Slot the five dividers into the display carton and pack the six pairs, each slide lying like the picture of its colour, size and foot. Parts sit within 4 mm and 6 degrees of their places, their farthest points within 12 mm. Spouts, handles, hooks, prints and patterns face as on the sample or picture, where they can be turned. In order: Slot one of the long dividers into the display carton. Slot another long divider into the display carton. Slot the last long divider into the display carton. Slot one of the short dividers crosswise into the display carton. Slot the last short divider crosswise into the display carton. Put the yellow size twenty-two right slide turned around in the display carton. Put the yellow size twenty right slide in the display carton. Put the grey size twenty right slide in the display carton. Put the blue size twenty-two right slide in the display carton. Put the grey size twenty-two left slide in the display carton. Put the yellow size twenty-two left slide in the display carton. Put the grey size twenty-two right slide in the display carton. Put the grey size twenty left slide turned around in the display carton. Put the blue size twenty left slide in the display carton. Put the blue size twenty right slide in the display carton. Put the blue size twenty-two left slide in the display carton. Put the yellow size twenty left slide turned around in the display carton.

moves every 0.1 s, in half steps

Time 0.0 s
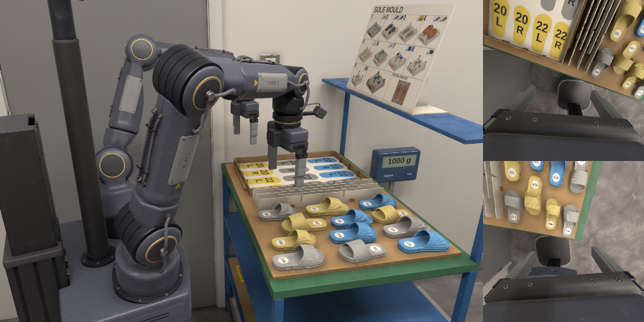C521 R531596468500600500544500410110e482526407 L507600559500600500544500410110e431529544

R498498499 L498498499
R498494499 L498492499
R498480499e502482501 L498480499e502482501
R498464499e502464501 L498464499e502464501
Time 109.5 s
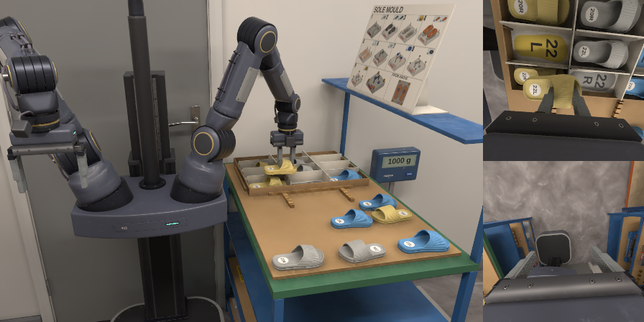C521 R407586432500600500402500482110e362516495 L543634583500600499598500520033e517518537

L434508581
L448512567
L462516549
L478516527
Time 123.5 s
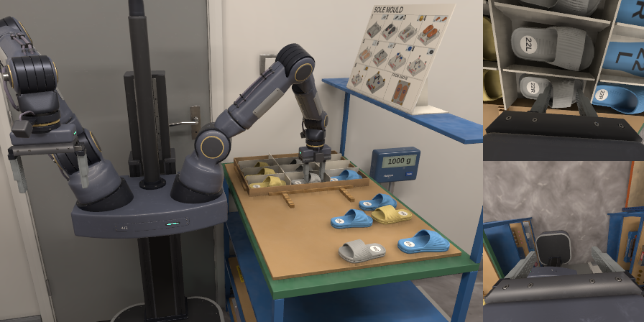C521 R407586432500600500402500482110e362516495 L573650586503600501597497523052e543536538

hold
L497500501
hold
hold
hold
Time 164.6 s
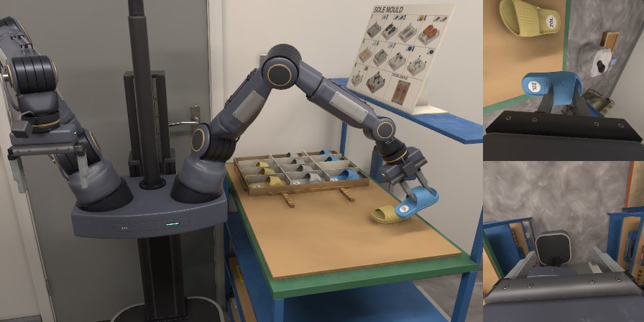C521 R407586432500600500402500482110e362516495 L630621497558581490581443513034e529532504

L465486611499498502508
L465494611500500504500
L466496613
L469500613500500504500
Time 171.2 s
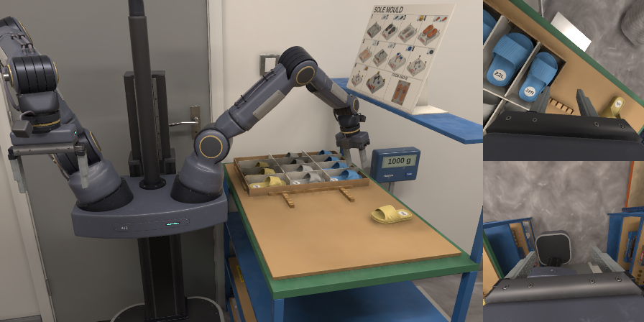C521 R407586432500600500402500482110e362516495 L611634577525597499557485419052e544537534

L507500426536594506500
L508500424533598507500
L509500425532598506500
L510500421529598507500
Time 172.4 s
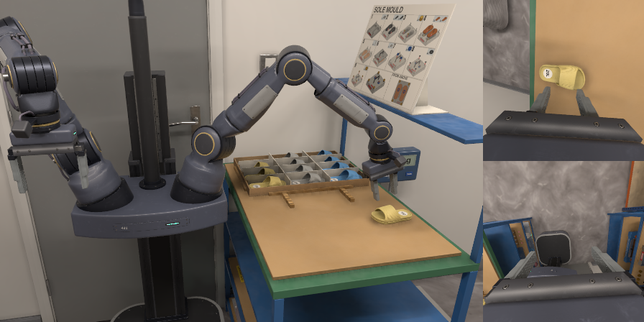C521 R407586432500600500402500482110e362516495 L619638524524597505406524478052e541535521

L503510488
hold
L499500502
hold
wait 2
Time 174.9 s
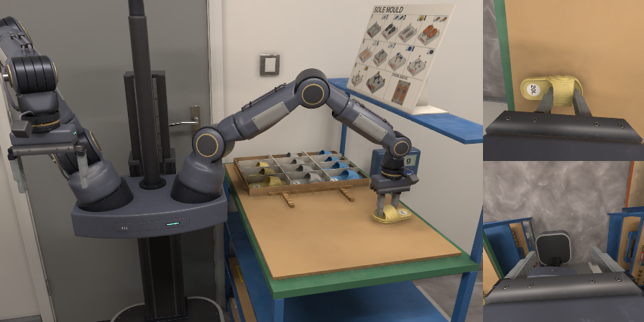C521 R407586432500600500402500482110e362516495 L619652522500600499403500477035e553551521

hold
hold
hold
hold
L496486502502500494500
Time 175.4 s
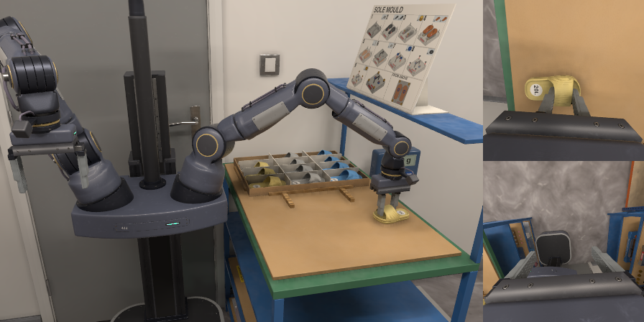C521 R407586432500600500402500482110e362516495 L619652522500600499403500477032e553551521

L496470502504500486500
L496448502505500477500
L492434505504498474500
L476428527503496476500
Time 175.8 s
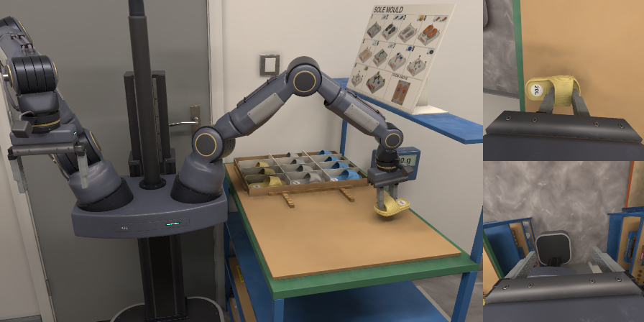C521 R407586432500600500402500482110e362516495 L619643522514599503404514477031e546540521

L456434550501488479500
L440454573496474488500
L430472584490458496500
L426486588486446503500
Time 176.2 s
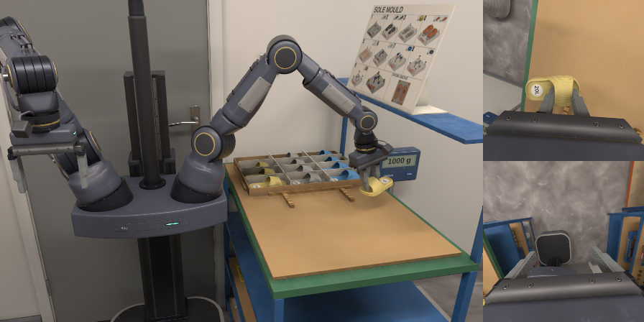C521 R407586432500600500402500482110e362516495 L607633536523597504411522460031e533527528

L426494588486438503500
L424498589485432505500
L423500591485426505500
L424500589485422505500
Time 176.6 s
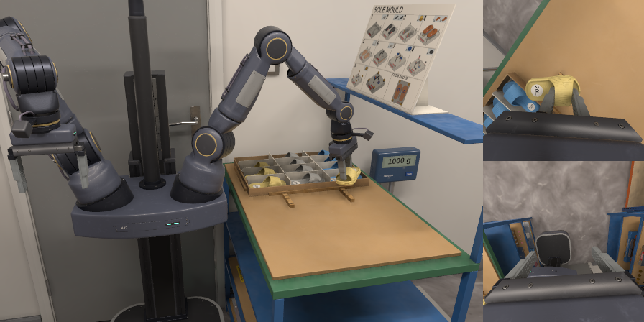C521 R407586432500600500402500482110e362516495 L592632555519598503442514420031e525522534

L426502588483420504500
L426500588485416502500
L424500589486412503500
L424502589487408506500
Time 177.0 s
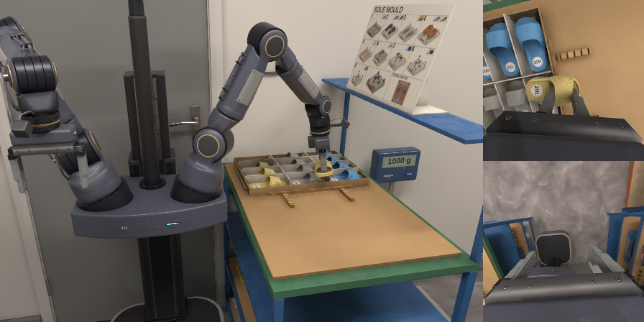C521 R407586432500600500402500482110e362516495 L576633573515599502500502400031e522521537

L424502589489408507500
L424502589490410505500
L426502588490414505500
L423502591491412506500
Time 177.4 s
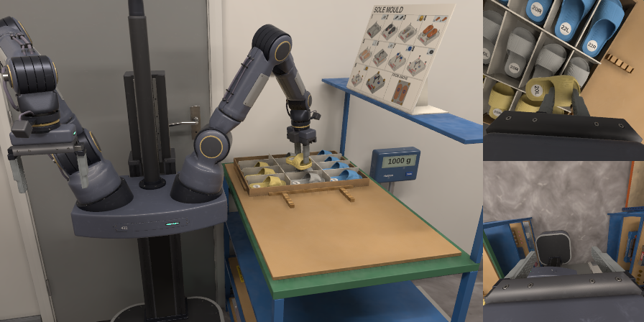C521 R407586432500600500402500482110e362516495 L560633592509600501562495422031e527524539

L427502589494418506500
L424502589496420507500
L426502588497426505500
L426502588497430505500
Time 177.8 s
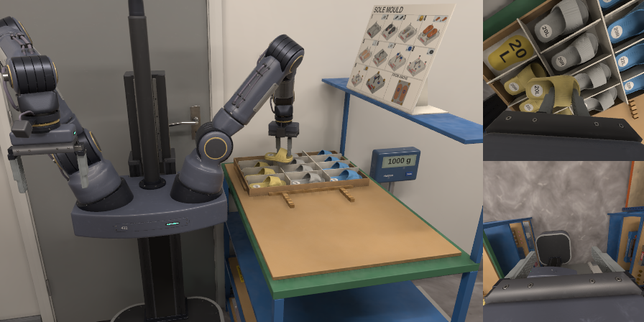C521 R407586432500600500402500482110e362516495 L545634611504600501595497470031e537532545

L424504589497436505500
L426506588498446503500e536560570
L431508582501458503500
L443512568501470503500
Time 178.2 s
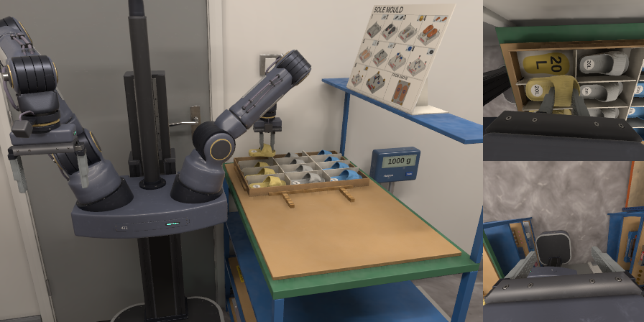C521 R407586432500600500402500482110e362516495 L529635629501600501599499511031e545544560

L457514549499482502500
L475512529500492500500
L488510511
L495506504
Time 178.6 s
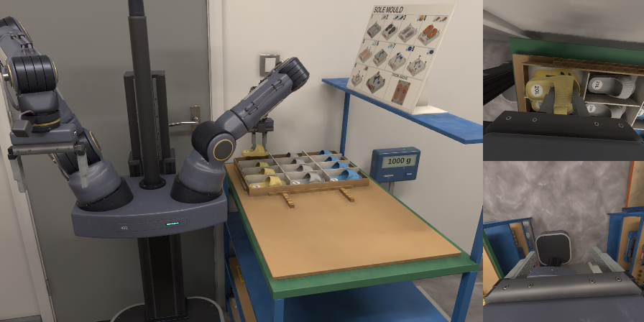C521 R407586432500600500402500482110e362516495 L523638636500600500598500520031e545549568

hold
hold
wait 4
L499500497
hold
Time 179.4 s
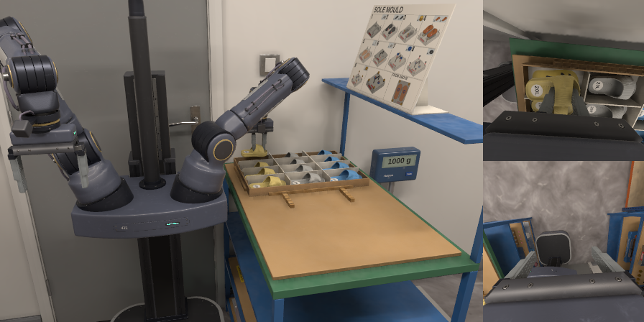C521 R407586432500600500402500482110e362516495 L523638636500600500598500520031e545549568

hold
L500498500
hold
L500500500
L500512500501504498500
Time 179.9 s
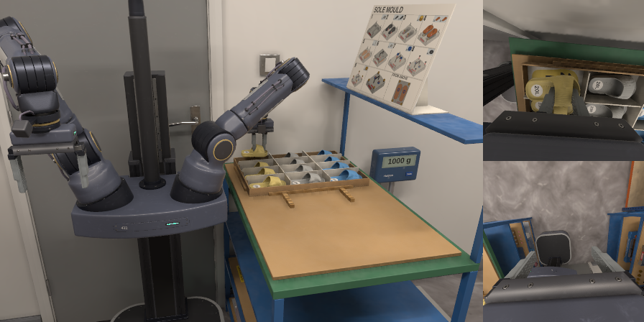C521 R407586432500600500402500482110e362516495 L523639636500600500598500519031e545549568

L502528501502506497500
L500540500
L500546500
L497540501500502500500
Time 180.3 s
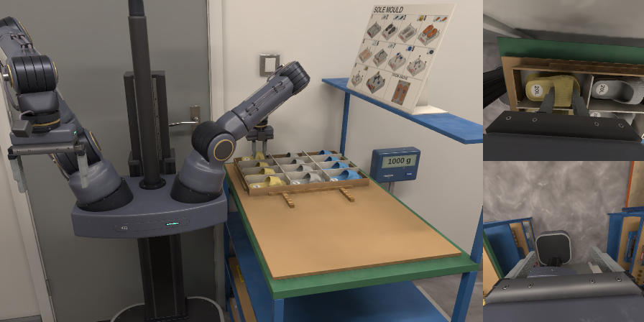C521 R407586432500600500402500482110e362516495 L524648636502600501599498517031e546552570

L499532502498502499517
L500518500
hold
L498498499
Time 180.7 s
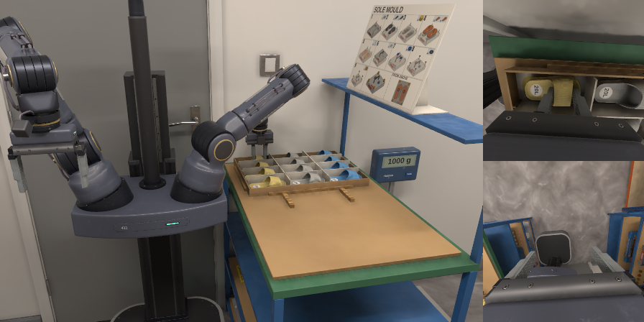C521 R407586432500600500402500482110e362516495 L524651636502600500599498516043e547555572

hold
hold
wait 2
L498478499
L499452497
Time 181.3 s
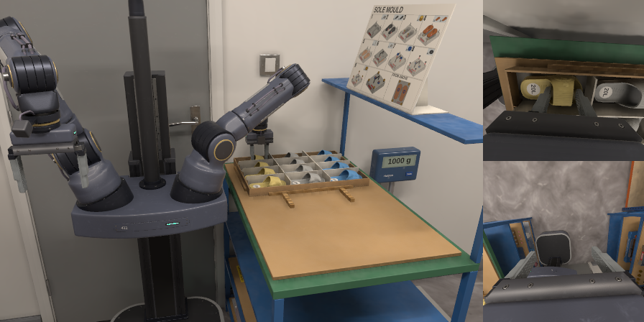C521 R407586432500600500402500482110e362516495 L524649636502600500599498516048e546554572

L504424486
L510410469500500500540
L520412446500502500540e483436423
L529424424500504500540
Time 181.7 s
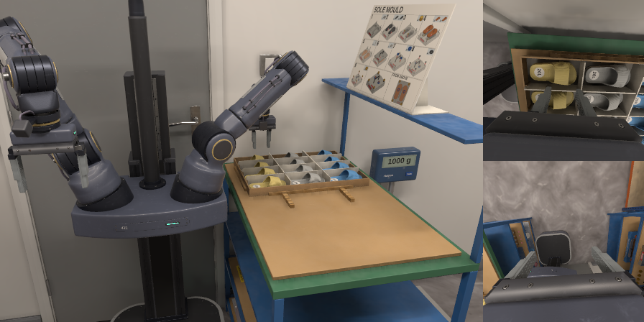C521 R407586432500600500402500482110e362517495 L526632630502600501599498515048e543542560

L534448408499506502540
L538466399499508502540
L540482395499512502538
L541492391499512502500
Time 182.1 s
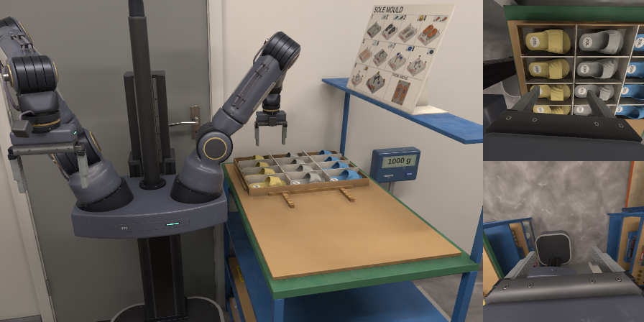C521 R407586432500600500402500482110e362517495 L534624609501600501600499509101e531526541

L541498391499512502500
L542502389497512501500e351436526
L542502392498512499500e379462542
L544500393500512500500e420480530
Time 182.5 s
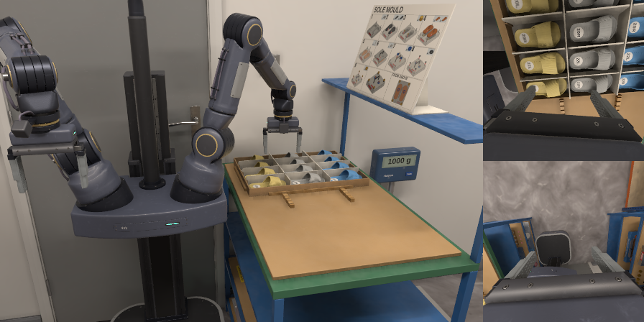C521 R407586432500600500402500482110e362516495 L543624586501600500600499501110e503514543

L544504393499510502500
L541508398499508502500
L531512413500506500500
L523514437
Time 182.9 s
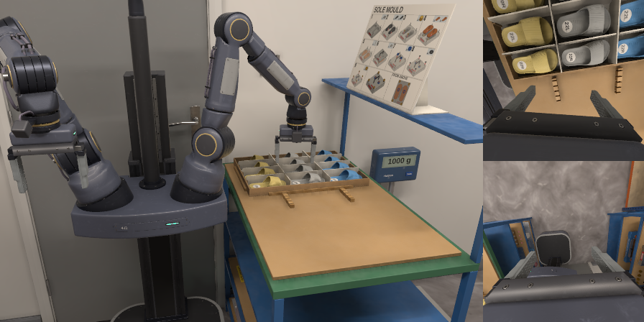C521 R407586432500600500402500482110e362516495 L551625567500600501600500495110e499513545

L514514464
L505510484
L500506496
hold
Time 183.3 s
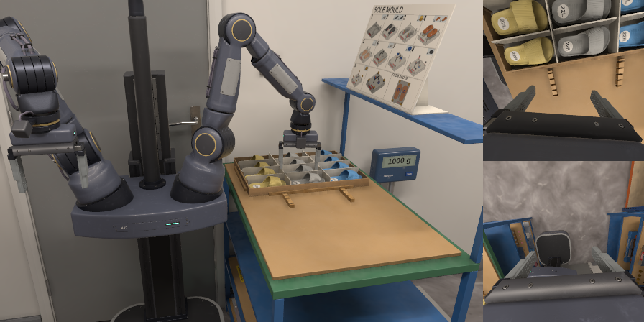C521 R407586432500600500402500482110e362516495 L554628560500600501600500494110e501513544

hold
hold
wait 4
L500498504
hold
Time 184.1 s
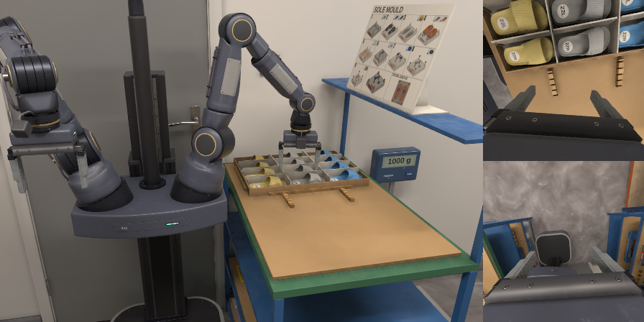C521 R407586432500600500402500482110e362516495 L554628560500600501600500494110e501513544

L499500502
hold
hold
hold
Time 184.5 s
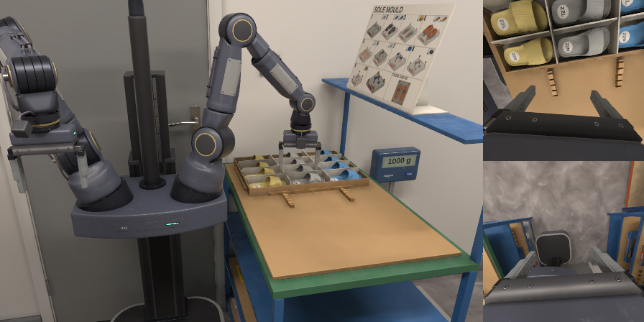C521 R407586432500600500402500482110e362516495 L554628560500600501600500494110e501513544

hold
hold
hold
hold
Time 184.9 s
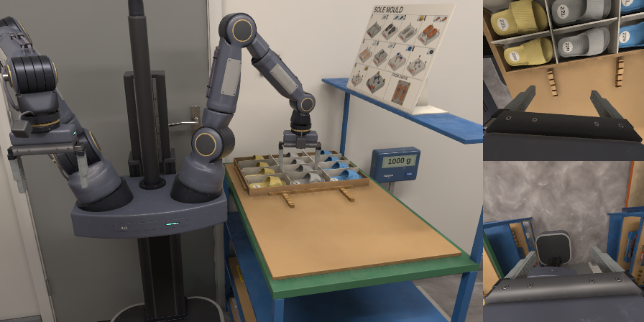C521 R407586432500600500402500482110e362516495 L554628560500600501600500494110e501513544

done
